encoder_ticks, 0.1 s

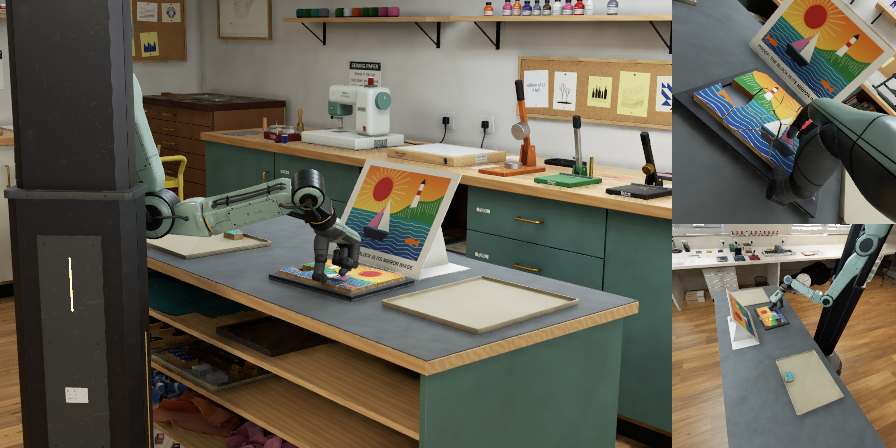R joints 93 10 97 32 -87 -56, 177 -493 28, 1 1 -100, 84 -54 0, 34, tips 21 20 131, 21 92 131, 8 54 75, -13 52 68. Torso joints 724. Base. Camera -2019 -658 599, 98 7 -20, 7 -100 0
3101,2163,3147,2413,1056,1412,34,21,20,131,21,92,131,8,54,75,-13,52,68,724,0,0,2048

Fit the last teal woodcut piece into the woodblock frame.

3101,2167,3163,2412,1039,1423,32,21,21,130,21,92,131,8,52,83,-13,49,75,724,0,0,2048
